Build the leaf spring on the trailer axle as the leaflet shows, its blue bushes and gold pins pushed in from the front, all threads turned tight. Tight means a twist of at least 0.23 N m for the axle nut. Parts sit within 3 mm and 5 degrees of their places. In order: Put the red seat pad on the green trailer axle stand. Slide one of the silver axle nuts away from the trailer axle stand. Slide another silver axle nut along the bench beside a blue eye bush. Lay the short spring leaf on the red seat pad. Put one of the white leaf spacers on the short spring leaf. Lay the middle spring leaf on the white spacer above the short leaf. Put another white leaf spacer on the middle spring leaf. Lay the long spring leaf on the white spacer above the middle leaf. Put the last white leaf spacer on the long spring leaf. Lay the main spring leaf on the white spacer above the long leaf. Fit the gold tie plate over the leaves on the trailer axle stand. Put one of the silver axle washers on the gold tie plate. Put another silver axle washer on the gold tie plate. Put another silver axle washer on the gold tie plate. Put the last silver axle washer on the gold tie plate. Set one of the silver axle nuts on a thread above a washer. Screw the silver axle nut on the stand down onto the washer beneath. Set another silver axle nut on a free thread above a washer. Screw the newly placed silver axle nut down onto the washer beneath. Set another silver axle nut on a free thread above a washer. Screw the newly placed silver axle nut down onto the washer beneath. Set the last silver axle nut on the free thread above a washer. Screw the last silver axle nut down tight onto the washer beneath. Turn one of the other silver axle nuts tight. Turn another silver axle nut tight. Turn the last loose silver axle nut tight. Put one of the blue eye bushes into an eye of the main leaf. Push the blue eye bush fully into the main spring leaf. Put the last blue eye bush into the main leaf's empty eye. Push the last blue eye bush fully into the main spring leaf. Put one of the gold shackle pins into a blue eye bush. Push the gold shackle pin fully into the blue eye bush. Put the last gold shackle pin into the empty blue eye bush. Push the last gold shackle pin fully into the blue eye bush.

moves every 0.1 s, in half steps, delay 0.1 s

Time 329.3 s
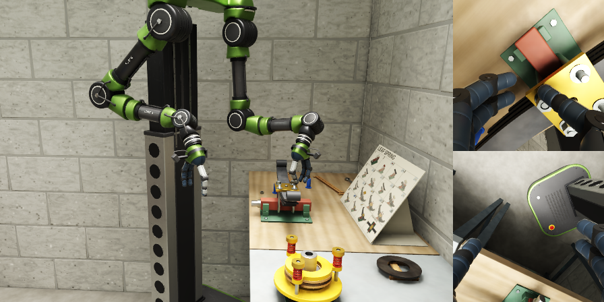C513 R473606555499600501443499582103t500439645i512559647m488559647e386529601 L574613602500600499426500433025t500521645i512479646m488478646e516561663

L482500513t500503500
L485500520t500497499
L488500526t500496499
L494500529t500495499
L501500530t500493499
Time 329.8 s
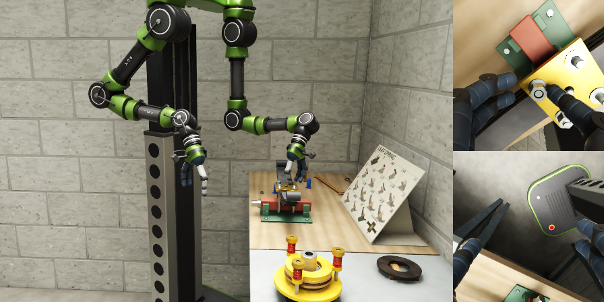C513 R473606555500600501443499582103t500439645i512559647m488559647e385529601 L570614604500600499426500433032t500528646i512479646m488478646e513561666

L507500530t500492499
L513500525t500491498
L520500515t500490498
L525500502t500492498
L524500491
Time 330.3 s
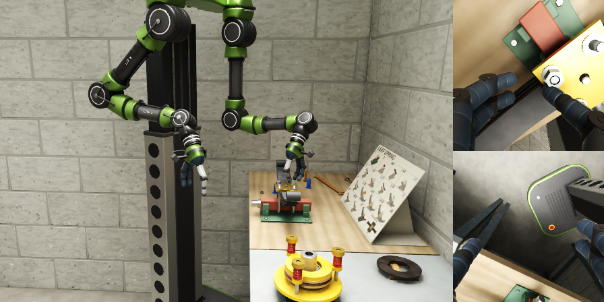C513 R472606555500600501443499582103t500439645i512559647m488559647e385529601 L570614609500600499426499433026t500522645i512479646m488478646e511561667

L520500482
L515500475t500501500
L510500469t500504501
L503500468t500507502
L497502469t500509503
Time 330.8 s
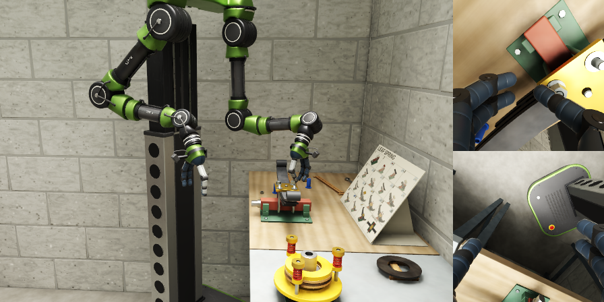C513 R473605556500600501443499582103t500439645i512559647m488559647e386529601 L574613606500600499426500433018t500514643i512479646m488478646e515561664

L488502475t500511503
L483502482t500512503
L477502493t500511503
L478500504t500508502
L480500514t500503501
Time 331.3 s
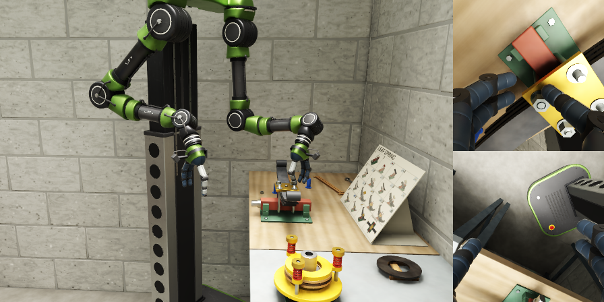C513 R473606555499600501443499582103t500439645i512559647m488559647e385529601 L573614601500600500426500433029t500525646i512479646m488478646e516561664

L485500520t500497499
L490500527t500495499
L495500528
L501500530t500493498
L508500527t500492498
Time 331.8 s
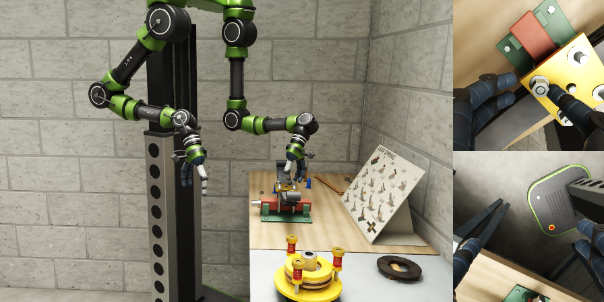C513 R473606555500600501443499582103t500439645i512559647m488559647e385529601 L569614605500600499426499433032t500528647i512479646m488478646e512561666

L513500525t500491498
L520500515t500491498
L524500504t500491498
L524500491
L522500481
